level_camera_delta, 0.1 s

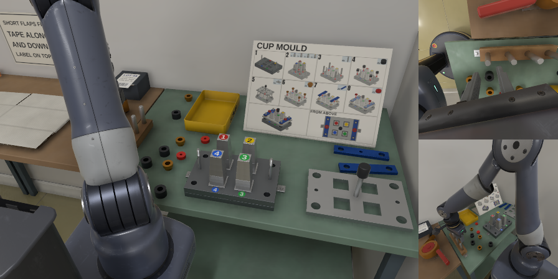R -304 541 796, 1 100 -1, 2 1 100, 34. Base. Camera 681, -3 61 80, 100 5 0

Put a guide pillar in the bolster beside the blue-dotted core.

R490510503501499501500
